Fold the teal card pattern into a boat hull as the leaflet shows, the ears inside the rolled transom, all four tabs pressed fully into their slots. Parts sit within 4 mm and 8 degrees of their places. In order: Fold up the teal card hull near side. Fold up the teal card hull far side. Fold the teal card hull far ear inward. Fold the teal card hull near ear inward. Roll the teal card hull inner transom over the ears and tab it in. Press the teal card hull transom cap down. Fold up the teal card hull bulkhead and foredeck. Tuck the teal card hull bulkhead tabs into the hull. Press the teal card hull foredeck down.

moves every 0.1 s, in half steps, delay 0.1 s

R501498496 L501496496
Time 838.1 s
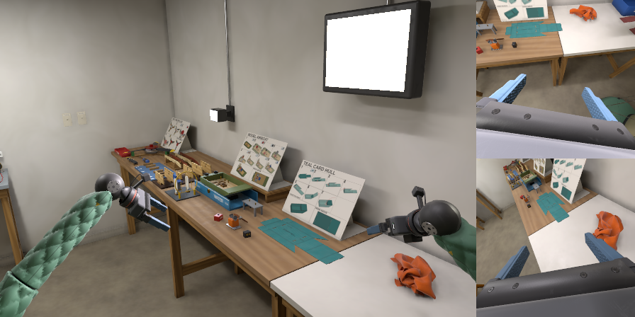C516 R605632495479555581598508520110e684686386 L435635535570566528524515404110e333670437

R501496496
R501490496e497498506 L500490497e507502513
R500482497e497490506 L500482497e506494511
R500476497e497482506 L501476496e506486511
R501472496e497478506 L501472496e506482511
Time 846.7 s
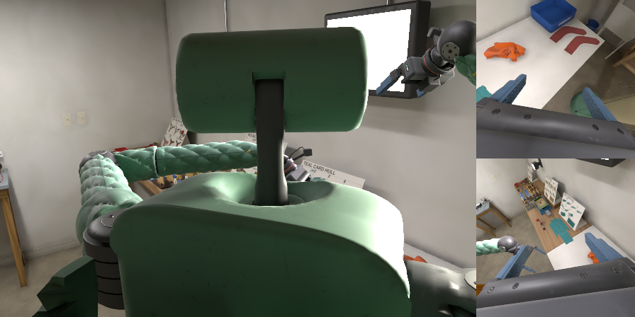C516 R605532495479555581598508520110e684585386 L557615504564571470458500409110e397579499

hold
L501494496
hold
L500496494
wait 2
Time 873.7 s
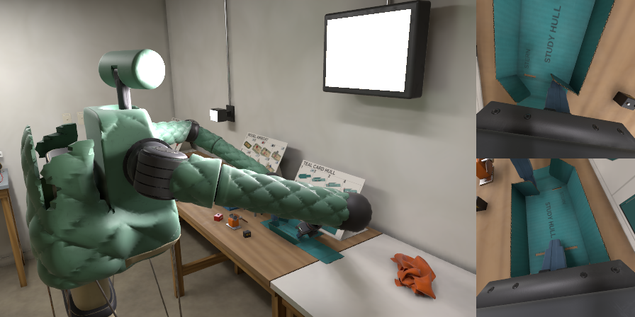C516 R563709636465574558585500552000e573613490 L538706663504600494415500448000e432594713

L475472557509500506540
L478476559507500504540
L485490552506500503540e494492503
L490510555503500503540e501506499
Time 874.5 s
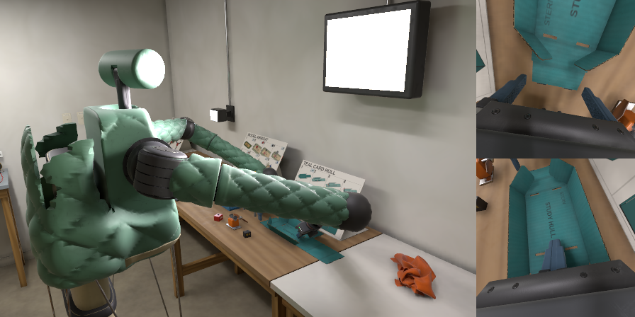C516 R563709636465574558585500552000e573613490 L533706684500600500414500448110e425591715

hold
hold
hold
L497514500
L496530501
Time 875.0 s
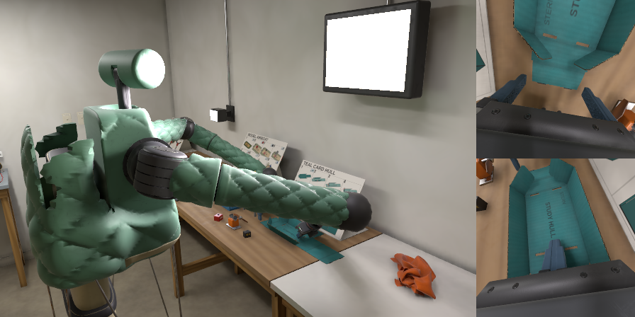C516 R563709636465574558585500552000e573613490 L533706684500600500415500448110e425592715

L496528499
L500516497
L500506497
hold
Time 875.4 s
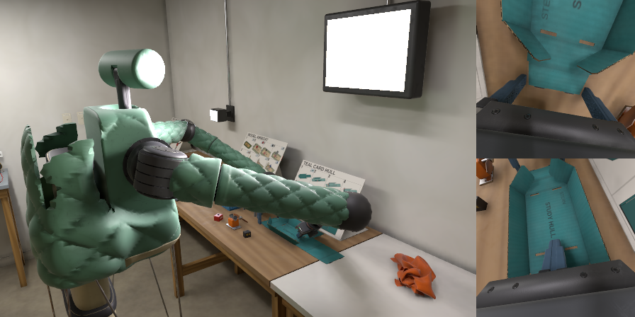C516 R563709636465574558585500552000e573613490 L533711684500600500415500448109e426594715

L499502499500500500495
hold
hold
L499502496500500500495
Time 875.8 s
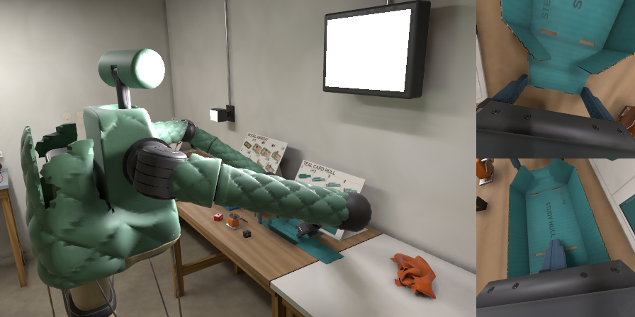C516 R563709636465574558585499552000e573613490 L533712684500600500415500448105e426594715

hold
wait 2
L499502496500500500495
L499500496499500499500
L499494496490500493500
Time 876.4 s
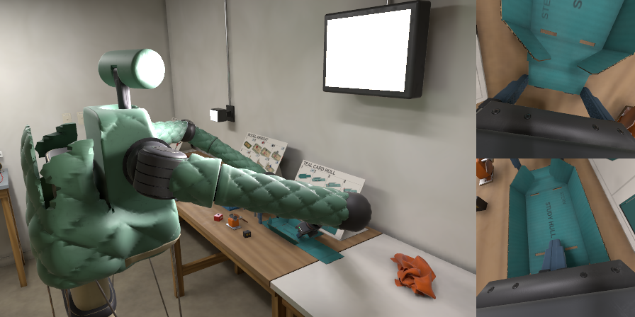C516 R563709636465574558585500552000e573613490 L533712684500600500415500448103e426594715

L499490496482500487500
L499488496476500485500
L499486496476500485500
L500486494484500490500
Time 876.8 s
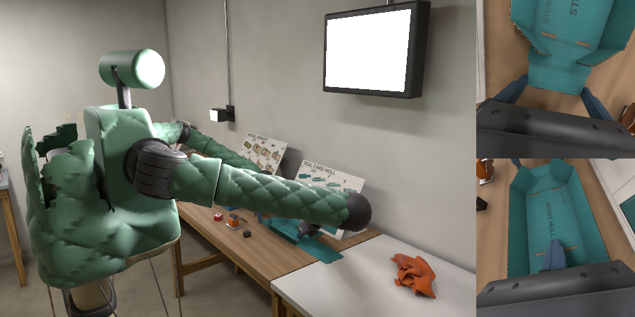C516 R563709636465574558585500552000e573613490 L533710684509598485415500448103e419597717

L503486494497500497500
L506484489511500506500
L507484487523500514500e562478486
L510482484528500517500e579472480
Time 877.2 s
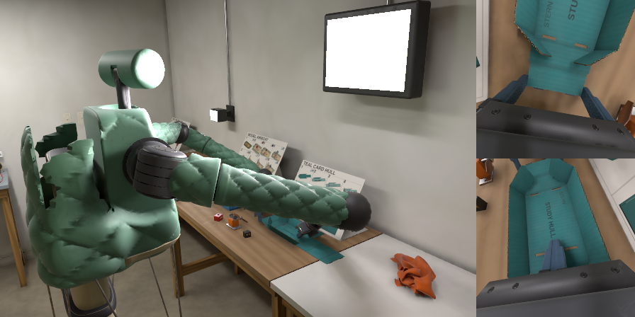C516 R563709636465574558586499552000e574613490 L533708683506599490415500448103e420594717

L510484482527500515510
L507488484516500510500
hold
hold
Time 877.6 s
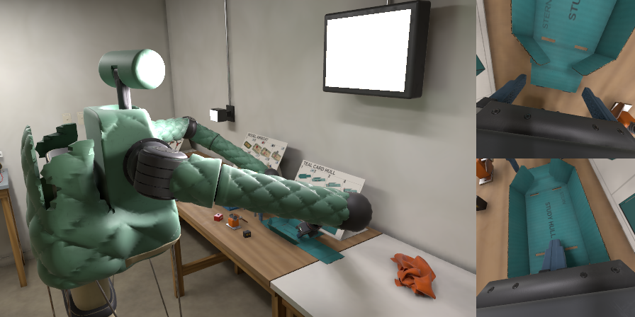C516 R563709636465574558585500552000e574613490 L534706681498600503415500448110e428590714

L499498501
L496508504499500499500
L493518507497500497500
L492522509497500497500
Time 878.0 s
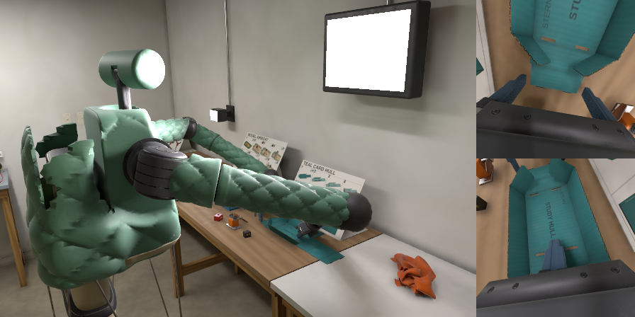C516 R563709636465574558586500552000e574613490 L534708682499600502415500448110e428592715

L494520509497500497500
L497512503
hold
hold
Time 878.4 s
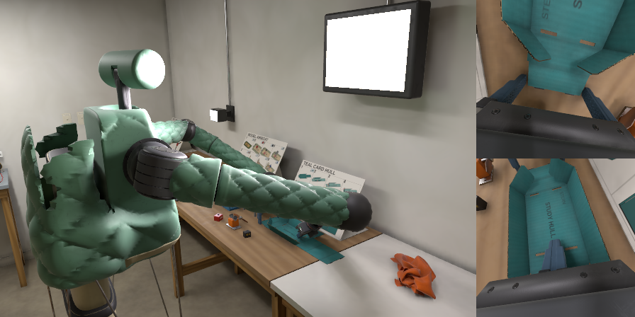C516 R563709636465574558586500552000e574613490 L533711684500600500415500448110e426594715

L499498499500500500495
hold
hold
L499496499500500500495
hold
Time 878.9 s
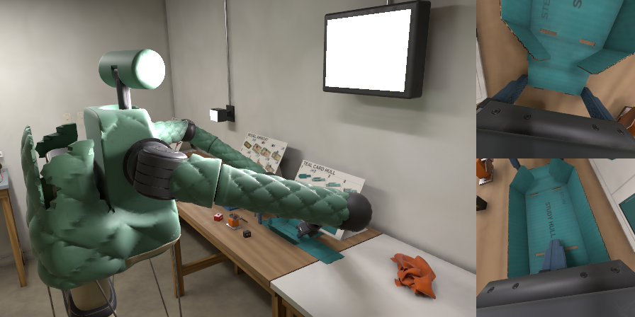C516 R563709636465574558586500552000e574613490 L533711684500600500415500448105e426594715

L499496499500500500495
hold
hold
L500496497
L503488494506500503500
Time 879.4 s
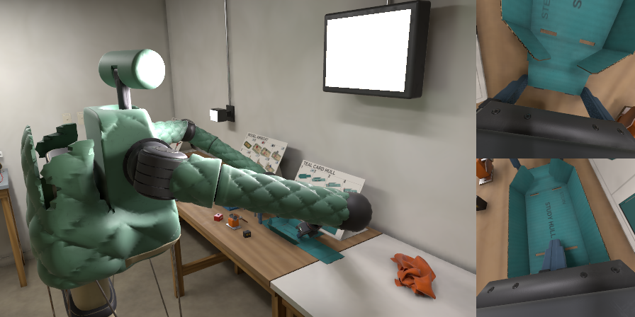C516 R563709636465574558586500552000e574613490 L533711684500600500415500448103e426594715

L504480490511500506500
L507478487517500511500
L507480484523500514500
L510484482524500515500
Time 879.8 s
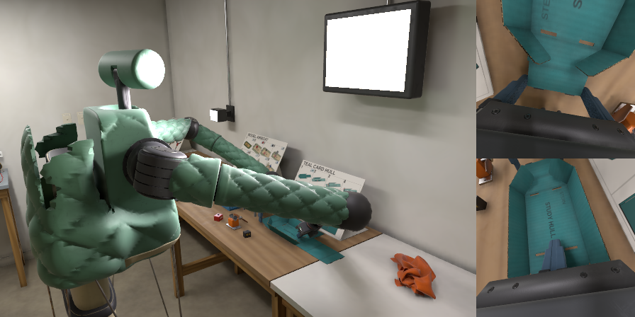C516 R563709636465574558586499552000e574613490 L533708683493599511415500448103e431591713

L508488483525500514500
L508488483527500515500
L508490483527500515500e581492459
L508494483527500515500
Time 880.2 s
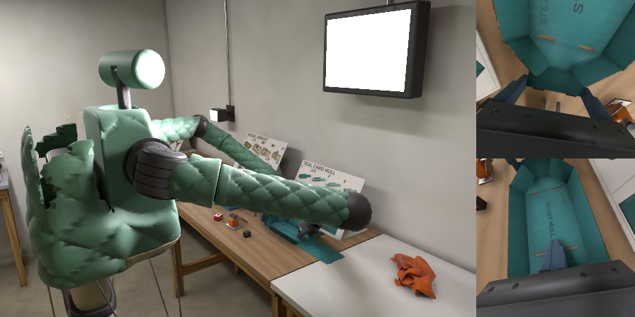C516 R563709636465574558586499552000e574613490 L534705681480592533415500447103e448586706

L508496483527500515500
L510498482527500515500
L510502484523500514500
L501506496501502501500
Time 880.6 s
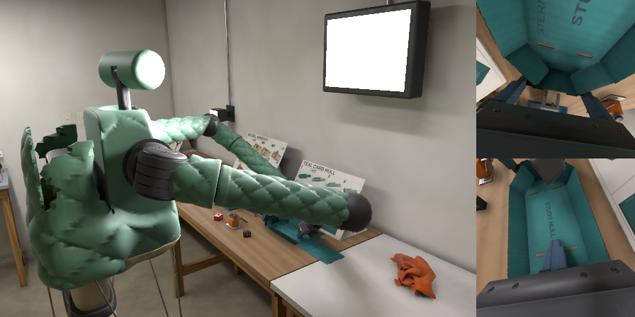C516 R563709636465574558586499552000e574613490 L536704678470582549415500447103e458585699

L493508510479502487500
L486510520469500480500
L484512518467500479510
L490512513467500479500
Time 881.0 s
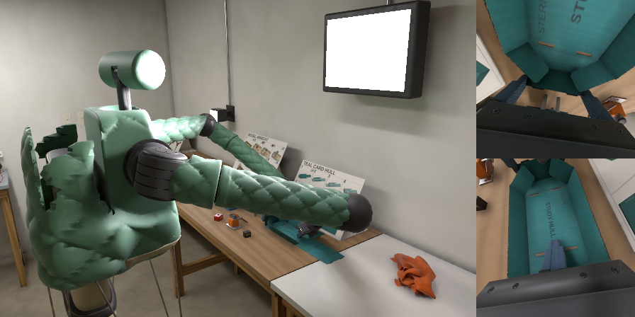C516 R563709636465574558586499552000e574613490 L535705680477590537415500448103e453585703

L496502504469500480500
L496458504469498480500
L493422507469500480495e424482534
L493424504472500480500e434484527
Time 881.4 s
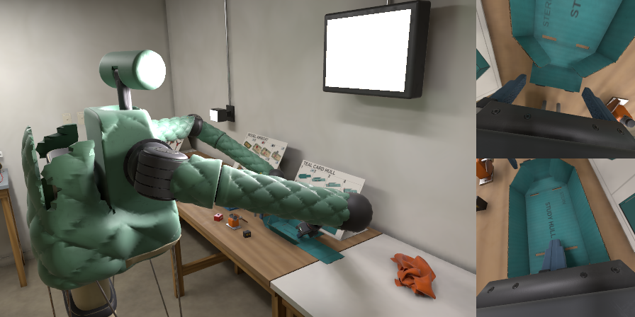C516 R563709636465574558585500552000e574613490 L534701682491599515415500448110e436587712

L496450501476492485500
L499480499487456490495
L500492497496418496500
L500498494499400499495e510514496
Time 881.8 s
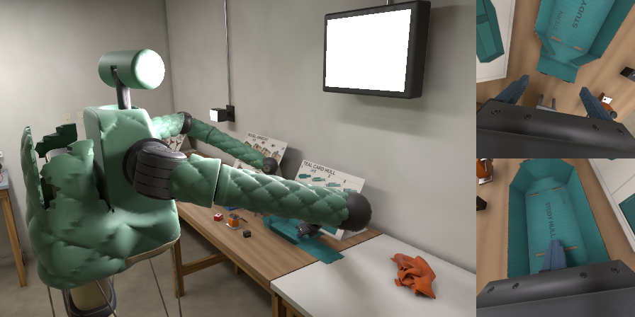C516 R563709636465574558586499552000e574613490 L534692682500600500436500423100e423585717

L500496497500396500500
L499496499500398500495e513508496
L496498499500398500500
L499498499500394500495
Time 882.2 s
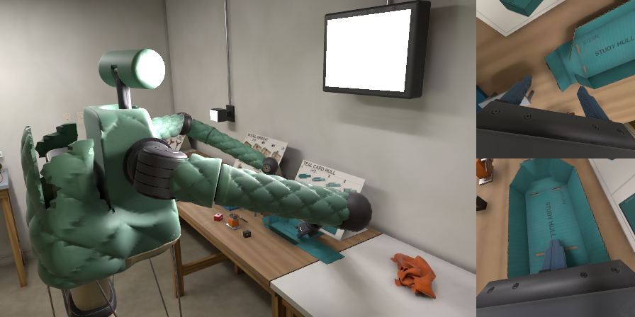C516 R563709636465574558586499552000e574613490 L533692682500600500509500400090e422586717

L499502501500404500500
L490526513500440500495e510518496
L483548523500480500500
L489536517501498499495
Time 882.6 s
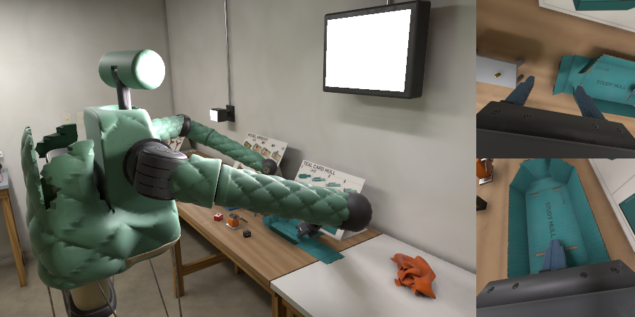C516 R563709636465574558586499552000e574613490 L532696684500600500552500415080e421588717

L494512506
L497498497500500500495
hold
L500496497500500500495
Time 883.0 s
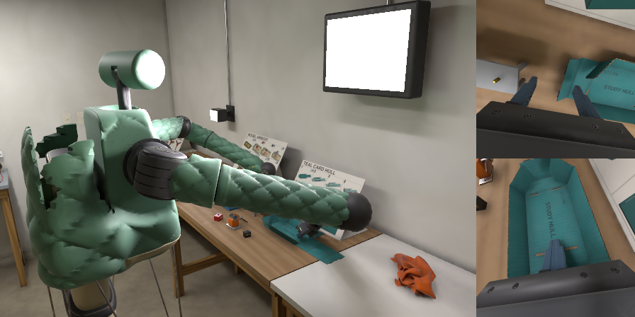C516 R563709636465574558586499552000e574613490 L531699686500600500553500415070e420590717

hold
L500498497500500500495
hold
L499498499500500500495
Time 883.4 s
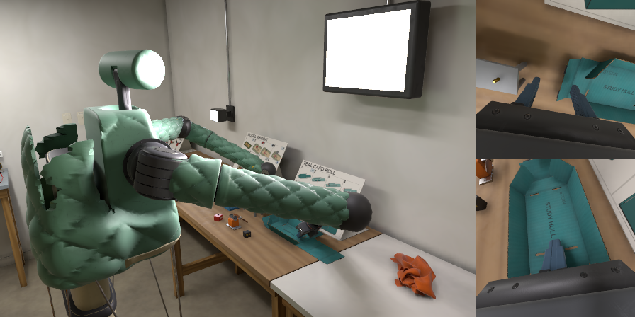C516 R563709636465574558586499552000e574613490 L531699686500600500553500415060e420590717

hold
L499496499501500501495
hold
L500496497500500500495
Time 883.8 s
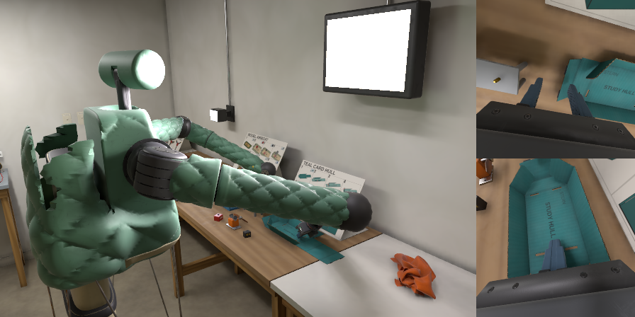C516 R563709636465574558586499552000e574613490 L531699686500600500553500415050e421590717

hold
L500498497500500500495
hold
L497498497501500499495
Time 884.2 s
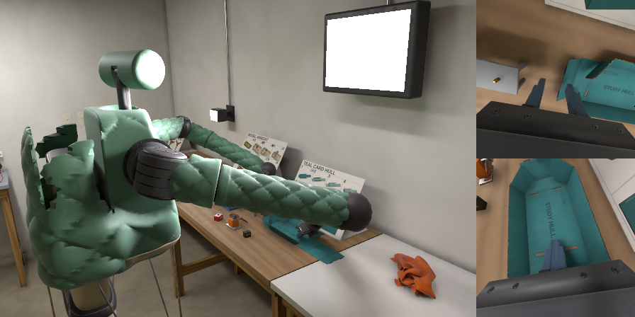C516 R563709636465574558586499552000e574613490 L531699686500600500553500415040e421590717

hold
L499496499500500500495
hold
L500498497500500500495
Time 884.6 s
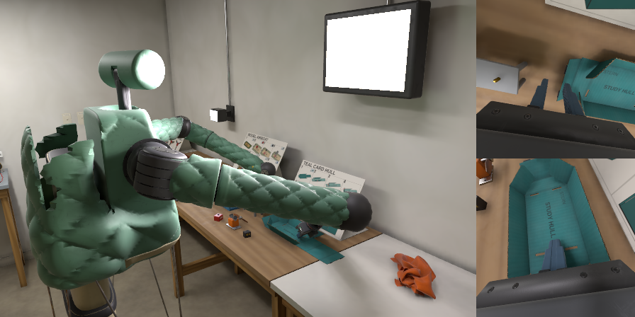C516 R563709636465574558586499552000e574613490 L531699686500600500553500415030e420590717

hold
L500498497500500500495
hold
L499496499500500500495
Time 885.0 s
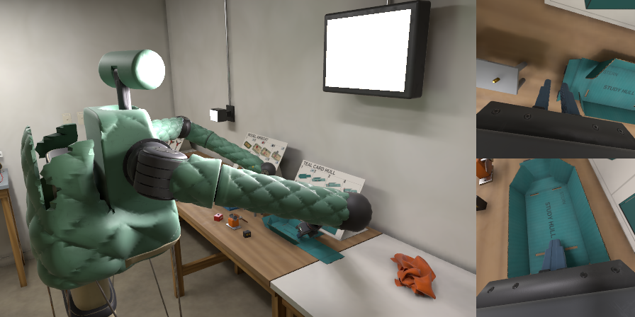C516 R563709636465574558586499552000e574613490 L531699686500600500553500415020e420590717

hold
L499496499500500500495
hold
L500498497500500500497
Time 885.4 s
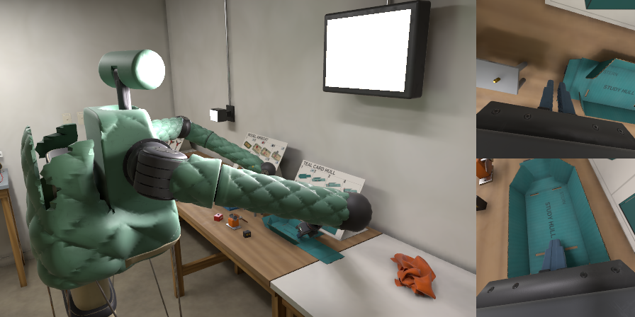C516 R563709636465574558586499552000e574613490 L531699686500600500553500415010e420590717

hold
L499500496500500500495
L500516494
L501534493
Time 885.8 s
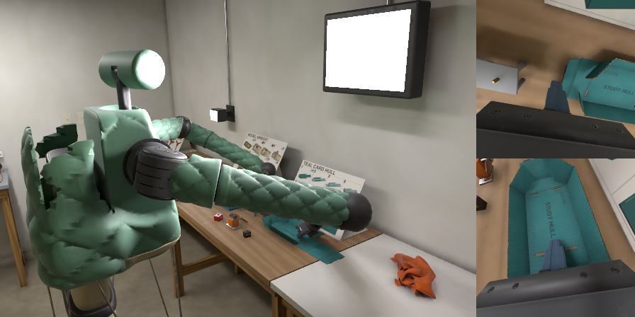C516 R563709636465574558586499552000e574613490 L531701686500600500553499415000e421591717

L507516484
L513482479501500499512
L515466476499500499500
L513466479493500496526
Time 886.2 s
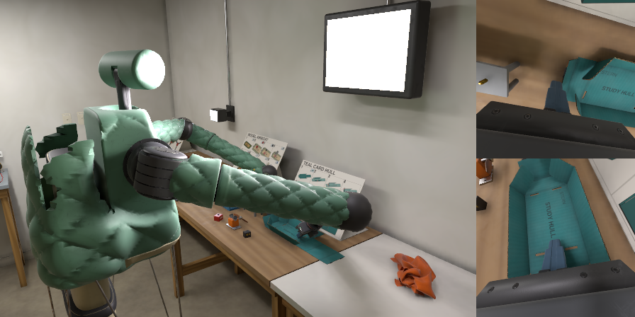C516 R563709636465574558586500552000e574613490 L534701682501600499553499415010e423591716

L510474482484500490500
L508482483477500486514
L508490483474500483500
L510496482473500482506e479530501
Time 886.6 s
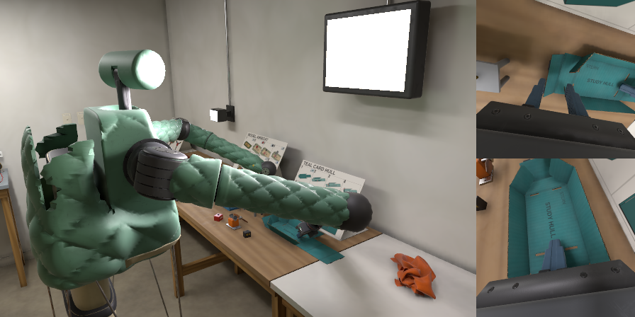C516 R563709636465574558586499552000e574613490 L536697679509598485552482416040e417594718

L510502479470500482500e480534500
L511506477472500483500
L513508476474500483500
L514508475477500483495
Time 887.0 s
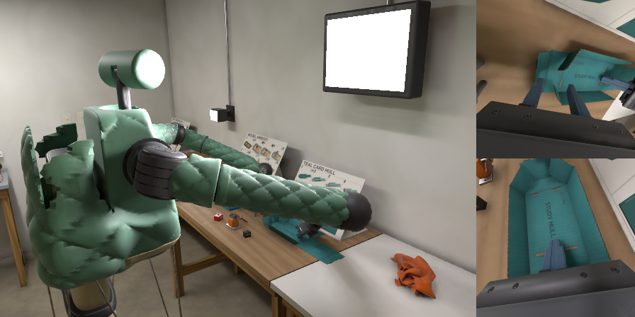C516 R563709636465574558586499552000e574613490 L538698675520592467548461422046e413598718

L514508475483500489500
L514504475493500496489
L515502473501500501500
L514504475509500506495
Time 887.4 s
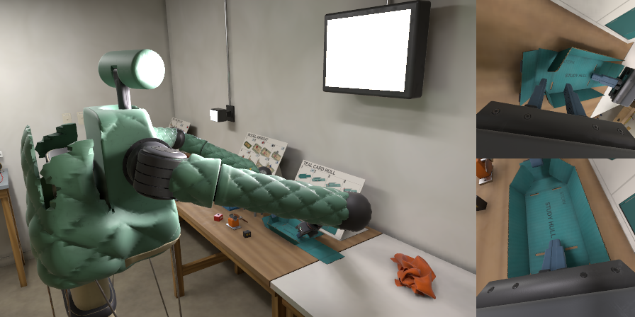C516 R563709636465574558586499552000e574613490 L541700670526587458546451426035e411604717

L511504477514500508500
L508504480518500510500
L504502487513500507500
L501498496
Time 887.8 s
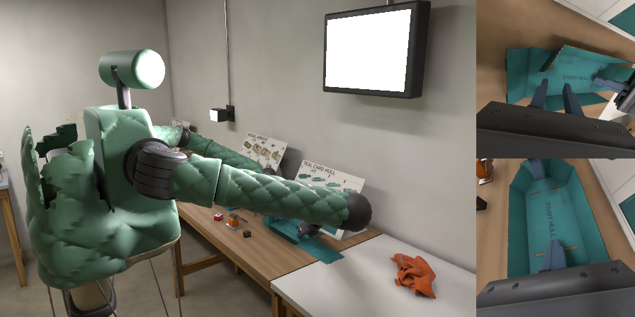C516 R563709636465574558586500552000e574613490 L544702666520593468548462421030e420601716

hold
hold
L493486507513500507488
L484474518524500515480
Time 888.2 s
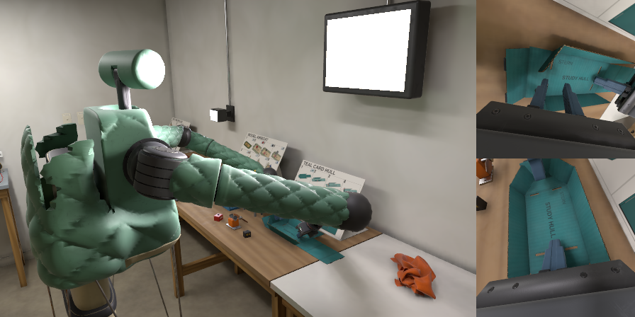C516 R563709636465574558586499552000e574613490 L543701667518594471549466420030e421600716

L477474534528500517500e535456496
L468484550527500515496
L456490567526500517500
L451498575524500515495
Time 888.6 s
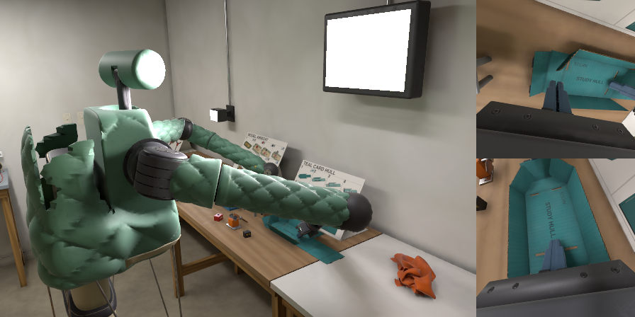C516 R563709636465574558586499552000e574613490 L537697677506599491552489415002e422591717

L461506560518500513500
L475518537511500508500
L489536514
L497546500e528526489
